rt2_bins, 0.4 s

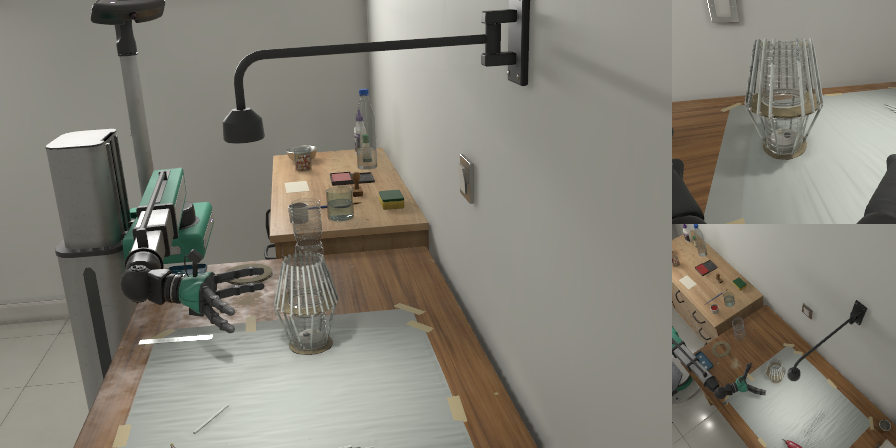R 335 -798 99, 96 -25 -12, -25 -97 2, 126, tips 18 -100 127, 18 102 129, -18 103 128, -18 -103 128. Camera 445 -2124 699, 5 94 -32, 100 -7 -6

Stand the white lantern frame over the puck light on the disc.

0 123 129 128 128 128 128 0 128 128 128 128 128 128 128 128 128 128 128 128
